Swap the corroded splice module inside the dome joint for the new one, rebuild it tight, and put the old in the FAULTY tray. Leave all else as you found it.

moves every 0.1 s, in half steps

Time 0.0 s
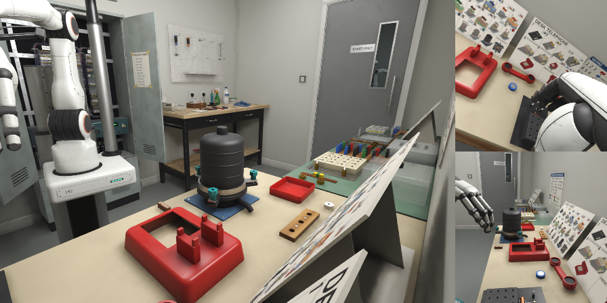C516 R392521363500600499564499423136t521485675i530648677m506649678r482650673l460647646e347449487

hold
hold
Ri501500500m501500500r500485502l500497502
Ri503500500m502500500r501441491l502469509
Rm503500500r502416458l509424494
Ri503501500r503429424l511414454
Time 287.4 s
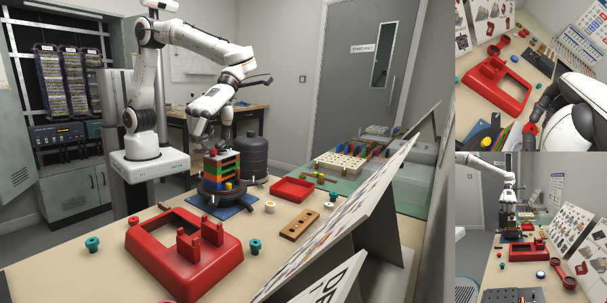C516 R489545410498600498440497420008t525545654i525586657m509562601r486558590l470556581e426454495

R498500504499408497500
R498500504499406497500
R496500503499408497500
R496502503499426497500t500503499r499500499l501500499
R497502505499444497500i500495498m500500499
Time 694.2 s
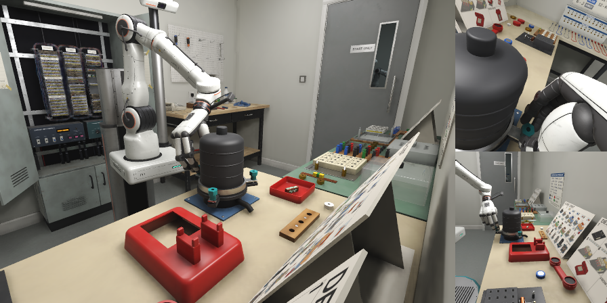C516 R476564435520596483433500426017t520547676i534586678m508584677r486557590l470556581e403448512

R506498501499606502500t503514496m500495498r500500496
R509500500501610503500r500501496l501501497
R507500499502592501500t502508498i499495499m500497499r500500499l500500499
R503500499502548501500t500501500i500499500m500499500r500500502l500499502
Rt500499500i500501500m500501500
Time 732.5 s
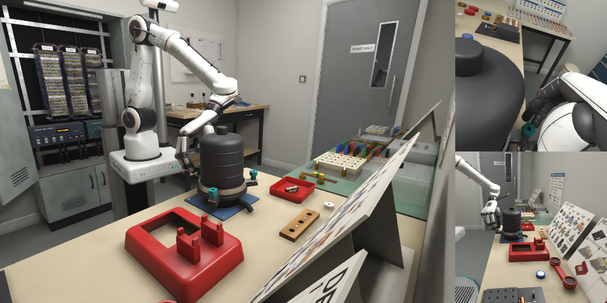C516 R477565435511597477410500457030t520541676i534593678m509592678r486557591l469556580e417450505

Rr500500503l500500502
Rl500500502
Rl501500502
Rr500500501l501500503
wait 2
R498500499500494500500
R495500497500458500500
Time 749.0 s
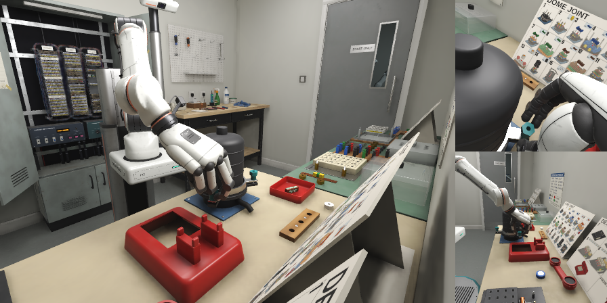C516 R489565391512597523588500452029t521541676i534592678m509592678r486557594l469556584e416458474

hold
R499476502l501500500
R503456499t500498500i499502500m500503500
R523450495494500503500
R552460487487500507500
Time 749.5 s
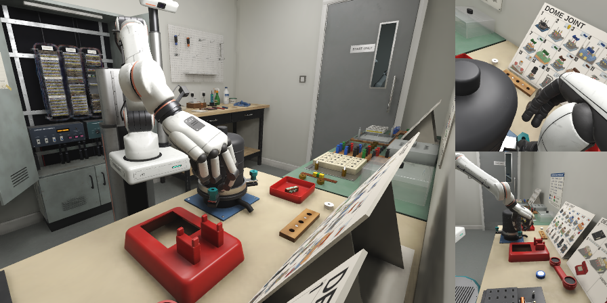C516 R493557390511597520588500452033t521539676i533593678m509594678r486557594l470556584e416457476

R586466485477500513500i500501500
R609470488470500518500
R615474506465502518500
R611478522463502518500
R588480543464500517500
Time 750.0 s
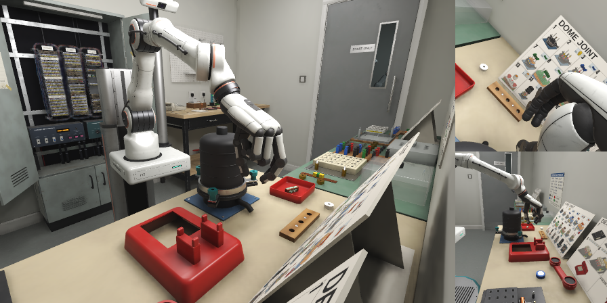C516 R520550389494600493587501450034t521539676i533594678m509595678r486557594l470556584e426458480

R562486561467500514500
R541492570470500513500
R521500575472500514500
R505506583474500515500
R495508581474500513500
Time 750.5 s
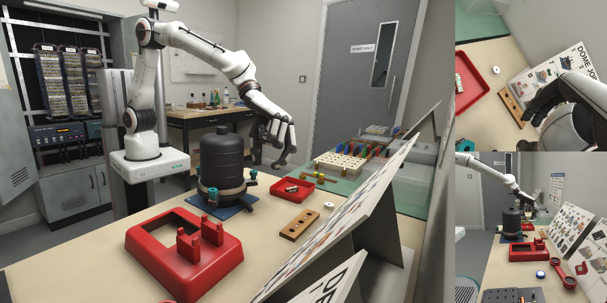C516 R527549407481593467586500450034t521539676i533594678m509595678r486557594l470556584e427455494

R485518587476502514500
R472528594475502516500
R470536577479500514500
R475544555484500509500
R483536527492502507500
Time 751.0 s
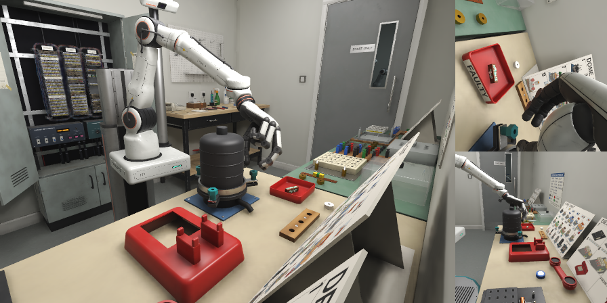C516 R522558426472582450586499449034t521539676i533594678m509595678r486557594l470556584e424452503

hold
hold
hold
R497498501
hold
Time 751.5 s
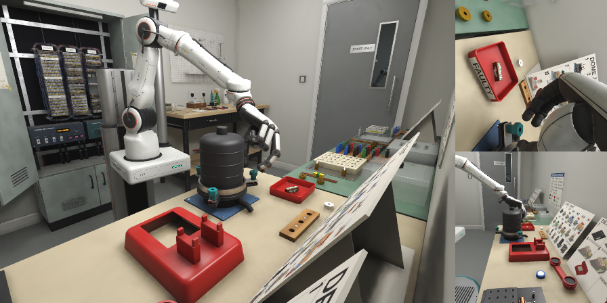C516 R521559426471582451586500449034t521539676i533594678m509595678r486557594l470556584e425452503

R497502501t501501500
R497514501t501505499i500498499m500498499r500500498l500500499
R497522501t500501500i501500500m500499500r500500499l501500500
R497524501t500505499i500498499m500498499r500500498l500500499
R496520500t500500501i500499501m500498501r500500501l500500501
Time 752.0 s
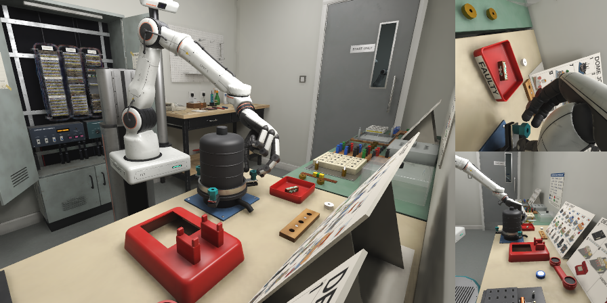C516 R521564427470582451586500448029t521543676i534592677m509593677r486557593l470556584e427453503

R496512498t500502501i500497501m500496501
R498504499t500502501i500497501
Rt500504500i500494500m500495500
Rt500505500i500494500m500494500
Rt500505500i500494500m500494500
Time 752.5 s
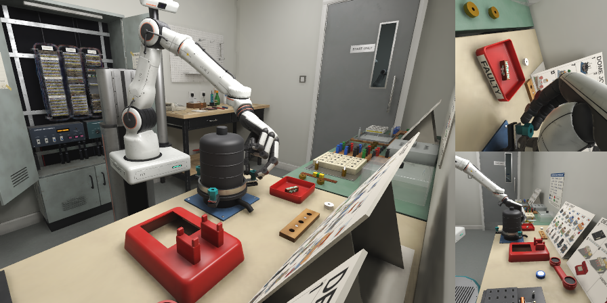C516 R521565426470582451586500449020t521545677i534587679m509587679r486557594l469556585e428453502

R498498499500512500500t500502499i500497499m500499499
R502498496500540500500t501514495i498492497m500494496r500500497l501500498
R506498494500566500500t502526491i497487495m499488494r500500496l501501496
R507498492499578502500t503532488i497484494m499485493r500500496
R507496492499582502500i497484494m499486494r500500496l501501496
